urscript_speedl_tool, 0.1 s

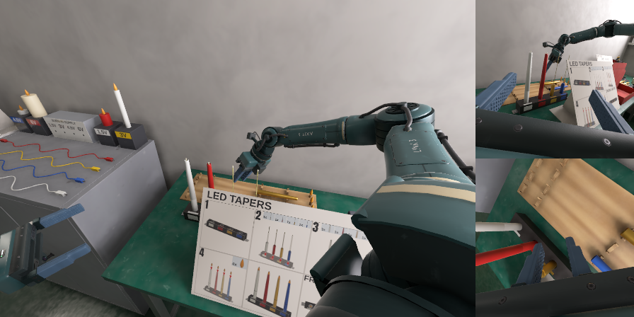R 6 461 550, -50 86 11, 72 34 60, 34. L -336 356 260, 80 -7 59, 59 5 -80, 110. Base. Head -39 34. Camera 616, 0 56 83, 100 0 0

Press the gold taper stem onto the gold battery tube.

speedl(in_tool([-0.021, 0.055, 0.007, -0.21, -0.03, 0.84]), a=5) # right
rq_move(177) # right
speedl(in_tool([0.000, 0.000, 0.000, 0.00, 0.00, 0.00]), a=5) # left
rq_move(0) # left
set_base([0.000, 0.000, 0.00])
set_head([0.00, 0.00])
